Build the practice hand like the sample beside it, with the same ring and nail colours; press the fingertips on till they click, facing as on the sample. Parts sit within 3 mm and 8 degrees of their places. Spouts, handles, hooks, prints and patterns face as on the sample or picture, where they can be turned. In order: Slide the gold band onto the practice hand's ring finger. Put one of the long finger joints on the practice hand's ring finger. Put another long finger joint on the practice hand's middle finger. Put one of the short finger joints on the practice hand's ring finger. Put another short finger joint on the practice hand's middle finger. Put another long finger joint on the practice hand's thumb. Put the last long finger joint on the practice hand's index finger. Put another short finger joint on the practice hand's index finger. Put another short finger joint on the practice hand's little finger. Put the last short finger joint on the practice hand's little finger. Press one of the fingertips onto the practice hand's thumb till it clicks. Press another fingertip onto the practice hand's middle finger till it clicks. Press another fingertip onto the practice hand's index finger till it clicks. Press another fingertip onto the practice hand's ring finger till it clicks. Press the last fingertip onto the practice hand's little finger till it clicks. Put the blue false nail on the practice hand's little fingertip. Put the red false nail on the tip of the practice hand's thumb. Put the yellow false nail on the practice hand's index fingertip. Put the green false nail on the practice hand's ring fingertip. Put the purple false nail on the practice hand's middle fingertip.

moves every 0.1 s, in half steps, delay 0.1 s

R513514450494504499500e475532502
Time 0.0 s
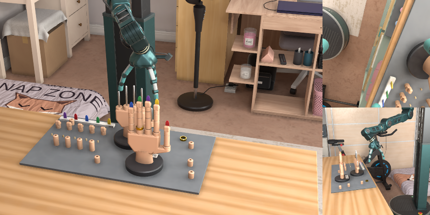C528 R485696657500600499454500411148t500416653i573542653m427542653e466626700

R513514450e475532502 B501500503
R512512458e475520502 B504500510
R508510473506498501500 B508500520
R508510477510496502500 B512500529
R517516457498502500500 B515501539
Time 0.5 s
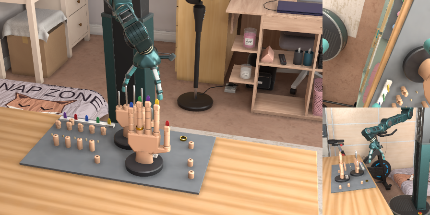C528 R489696656500600498457499410148t500416653i573542653m427542653e468626699

R524518444490506497500 B519501547
R516512463500500500500 B522501555
R509506480509494503500 B525501561
R509508482509494504500 B527502568
R519534474504504502500e474542503 B529502572
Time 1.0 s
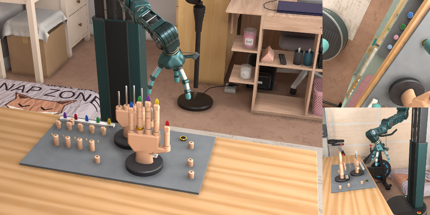C528 R513696656500600499476499403148t500416653i573542653m427542653e482626694

R521512468502500501500 B531502575
R528500461498498499500 B532502578
R541512455492506494500 B532503580
R536496460495498496500 B532503581
R528506474500498500500 B532503579
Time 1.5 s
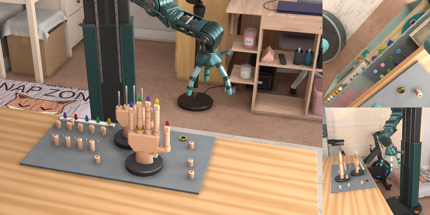C528 R548697662503600497504497400148t500416653i573542653m427542653e505628691

R530520479500504500500 B531502576
R519516486505498506500 B530502573
R522506483504498505500 B528502569
R535528483499506498500 B526502565
R540502478498498497500 B523502557
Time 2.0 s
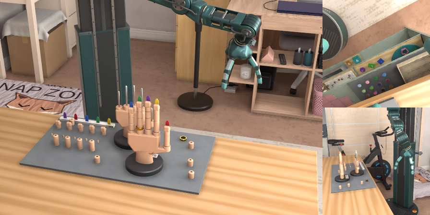C528 R576697679502600499532498405148t500416653i573542653m427542653e528626695

R536502482500498500500 B520502549
R530512488501500502500 B517501541
R515516493504498509500 B513501533
B510501524
R537526490499506498500 B506501515
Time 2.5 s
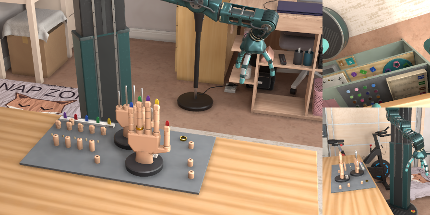C528 R589696693500600500549500413148t500416653i573542653m427542653e542626700

R537514484499502498500
R538504482499500498500
R525500487503496503500
R528510488503498501500
R543512482499502496500
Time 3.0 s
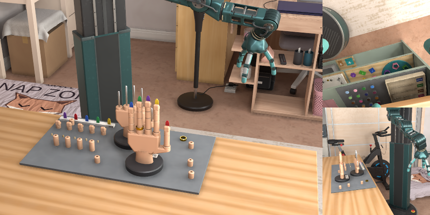C528 R591696694500600500550500413148t500416653i573542653m427542653e543626700

R529512481501500502500
R525510480501500502500
R517506481504498505500
R522508479503500501500
R522508477502500499500
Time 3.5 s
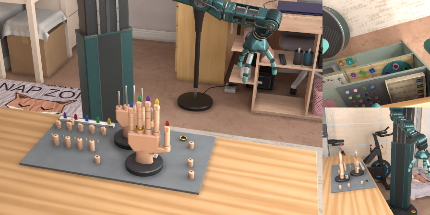C528 R592696695499600500550500414148t500416653i573542653m427542653e542627698

R515508460 E497500
R526508465501500497500 E482500
R529508485502500499500 E456500
E423500
E391500
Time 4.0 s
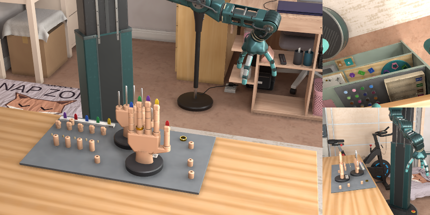C528 R590696691501600501550500413148t500416653i573542653m427542653e542627695

E367500
E354500
E352500
R529510491 E362500
E383500
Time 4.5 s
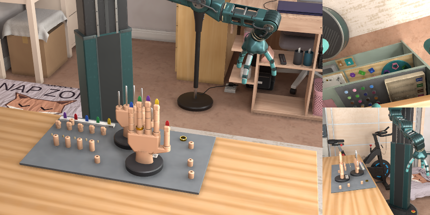C528 R591696692501600501550500413148t500416653i573542653m427542653e542627696

R527510488499500502500 E413500
E448500
hold
hold
hold
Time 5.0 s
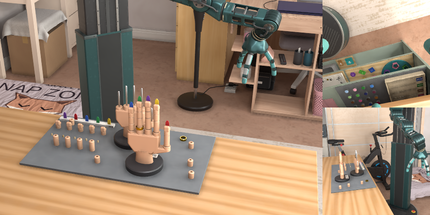C528 R591696692500600500550500413148t500416653i573542653m427542653e542627696

hold
hold
hold
B501500500
B506500500
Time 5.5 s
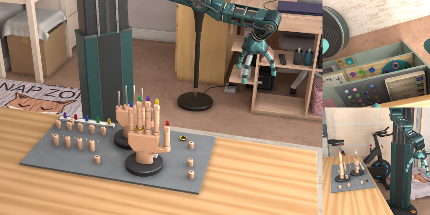C528 R590696691500600500550500413148t500416653i573542653m427542653e542627695

B513500499
R528510486 B514500496
R528512485502500502500
hold
hold
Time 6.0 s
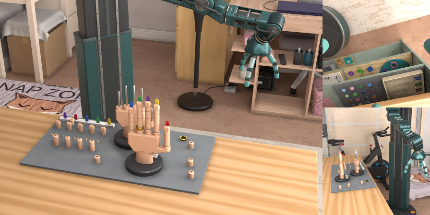C528 R591696684500600502550502413148t500416653i573542653m427542653e545626693

R542506524
R548510522
R546514502498498504500
R534514480
R526510468
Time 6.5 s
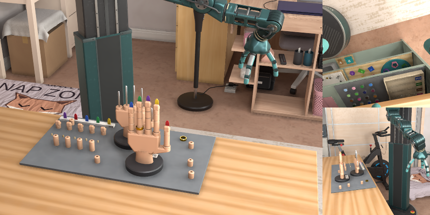C528 R592696690499600500551500414148t500416653i573542653m427542653e545626696

hold
hold
R534512486 B500500501
hold
R560516495496504492500e490524488
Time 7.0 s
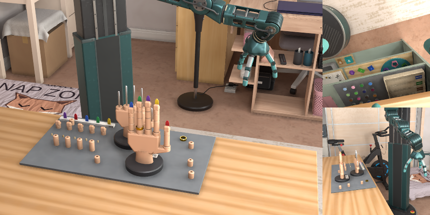C528 R590696686500600501550501414148t500416653i573542653m427542653e545626695

R558514497e492520484
Re492512480
R526508490502498506500
R522512484
R542516477500504496500e484532482
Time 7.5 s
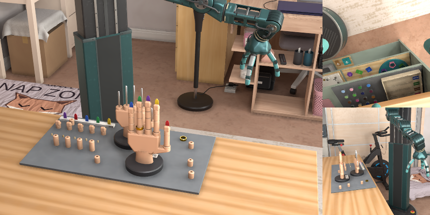C528 R593696689501600499550499413148t500416653i573542653m427542653e545626696

R536500475500498498500
R538510477498502496500t500504500i497498500m503498500e488528488
R528514484502502502500t500509500i492495500m508495500e488520488
R534514490500502500500t500512500i490494500m510494500
R532498492502496504500t500510500i491495500m509495500
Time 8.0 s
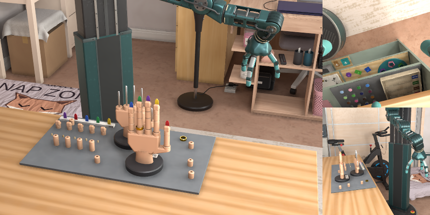C528 R594696686503600499549498413138t500423653i567539653m433539653e545627695

R532512496500500502500t500507500i491495500m509495500e494516490
R540516492t500505500i490495500m509495500e486536490
R532516492500500502500t500505500i491495500m509495500
R530508490t500506500i491495500m509495500
Rt500507500i490494500m510494500
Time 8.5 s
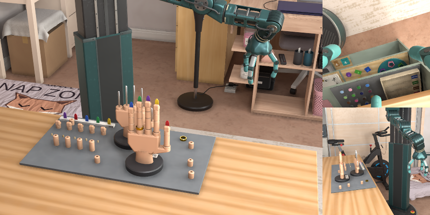C528 R594696688503600498549497413109t500434653i553531653m447531653e545627695

R532512486t500508500i490494500m510494500
R524508488502498504500t500508500i490494500m510494500
R532522490500504500500t500508500i490494495m510494495
R534512486500502500500t500508499i490494490m510494490
R542504487500500496500t500508500i490494486m510494486
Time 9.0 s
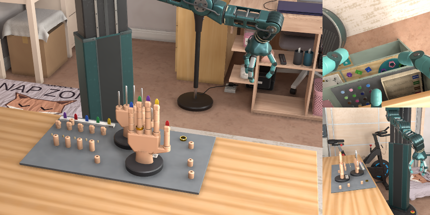C528 R594697687503600499548497412076t500446653i537521650m463521650e545628695

R538504487500500498500t500511496i490494489m510494489
R518512484500500506500t500512492i490494493m510494493
R514512472498504510500t500511488i491495497m509495497e488510480
R527518456492516502500t500512488e484536474
R535522438488528496500t500510492m504498500e472564474
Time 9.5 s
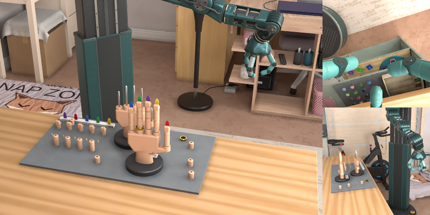C528 R592696685501600497546497411041t500464642i522513637m478513637e545626694

R511518430488528506500t500508496i498499500m502499500
R493522422490532512500t500506499
R552474381476534484500t500505500
R600424349465542462500t500494502i499499499m501499499
R568446353470562472500t500503500i500500501m501500500
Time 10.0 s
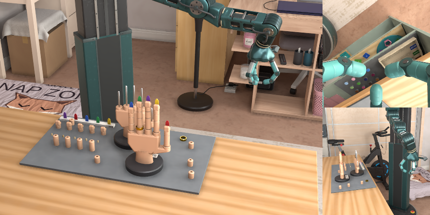C528 R596693661505598479516478404030t500475637i519511636m480511637e542628687

R433588419500574522500i500500501
R375632448511570540500i501500500
R407578429500568522500
R439522409488574502500
R433514419486576498500
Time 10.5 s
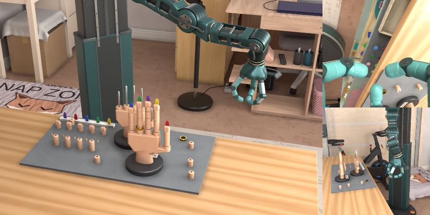C528 R576704639479595477458470415028t500478637i520511636m481511637e533638677

R423512433486576496500
R421510443488578494500
R423506455490578490500
R426502465492576488500
R428500477492574486500
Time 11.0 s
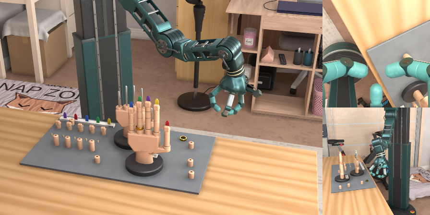C528 R552706623472595487411469468028t500478637i520511636m481511637e515659674

R432496485494572484500
R436494489496566482500
R442494491496560482500
R448494495498554482500
R456494497498550482500
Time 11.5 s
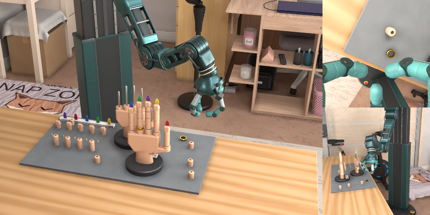C528 R534704620483599498405485528028t500478637i520511636m481511637e499673678

R464492502498542484500
R470492506498534486500
R478494504498528488500
R484496502500522492500
R490498502500514494500
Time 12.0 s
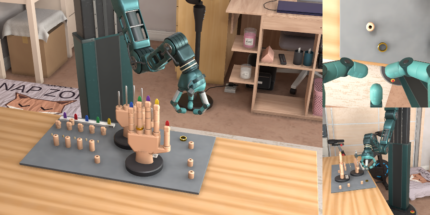C528 R525701621498600500419499559028t500478637i520511636m481511637e490680682

R496500500500508498500
R502502500
hold
hold
hold
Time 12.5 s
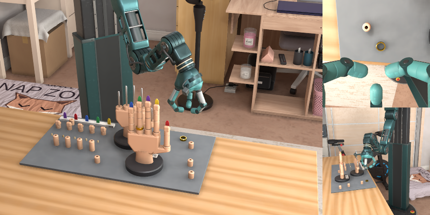C528 R524701621500600500422500563028t500478637i520511636m481511637e489680683

hold
R504504500
R506506502
R506506502
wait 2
R500518500
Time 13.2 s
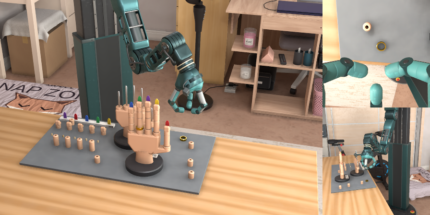C528 R524701621500600500422500563028t500478637i520511636m481511637e489680683

R498536498
R496552498
R494560498
R494566498
R496564498
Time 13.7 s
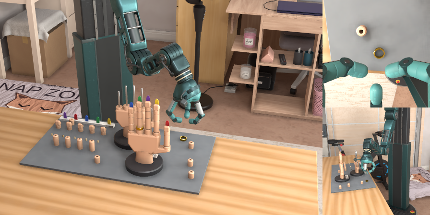C528 R523713621500600500422500563028t500478637i520511636m481511637e486683687

R496548500
R500526500
hold
R504504502502500500500
hold
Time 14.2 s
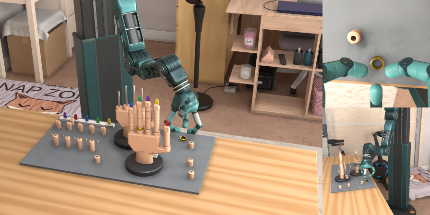C528 R522721620500600500422500563028t500478637i520511636m481511637e484685690

R502504500500500500500
hold
hold
R502514500
R502526500
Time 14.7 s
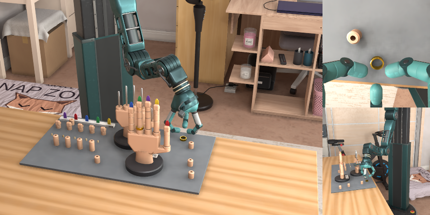C528 R521721620500600500422500563028t500478637i520511636m481511637e483685690

R502536500
R502538500
R502532500
R504520502
R504510502
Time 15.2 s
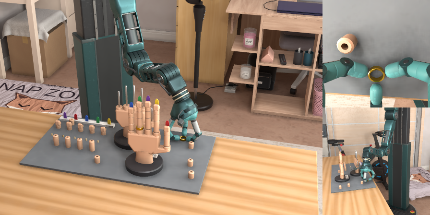C528 R521729620500600500422500563028t500478637i520511636m481511637e482686691

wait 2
Rt500502500i498499500m503499500
Rt500504500i496498500m504497500
Rt500505500
Rt500504500i496498500m505497500
Rt500500499i499499499m502499499
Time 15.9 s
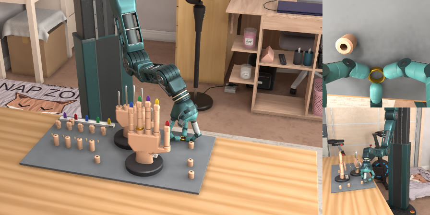C528 R521729620500600500422500563022t500481637i517510637m484509637e482686691

Rt500501498i496498497m504498497
Rt500502497m504498496
Rt500502498i498499498m502499498
Ri498499499
hold
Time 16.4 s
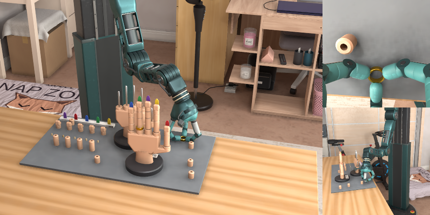C528 R521729620500600500422500563020t500481636i516509636m485508636e482686691

hold
R504500500
R504486500e486480490
R504470500i497498499m503498499e486462490
R502456502e486454490
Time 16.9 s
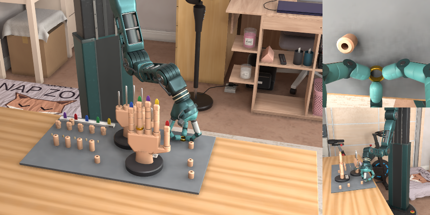C528 R521728620500600500422500563019t500482635i516509635m486508636e482684691

R502450502t500502500e488456488
R504454502m503498498e488456488
R504462500e488456488
R504466500t500502499i497498498e486456488
R502472500e486458490
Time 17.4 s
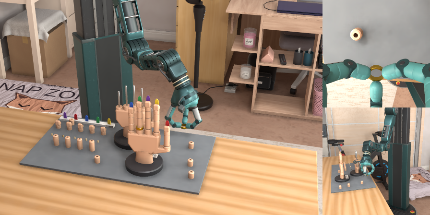C528 R521715620500600500422500563018t500482636i516509636m486508636e483673691

R502486502e484470492
hold
hold
hold
hold
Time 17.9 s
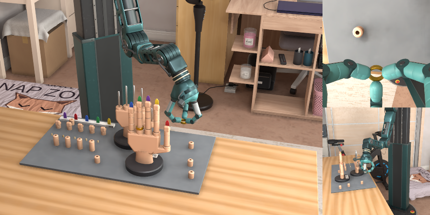C528 R521711621500600500422500563018t500482636i516509636m486508636e482667692

R494480504t500502498
R482456508500502500500
R464434514
R452420517500502502500
R446412519500504502500
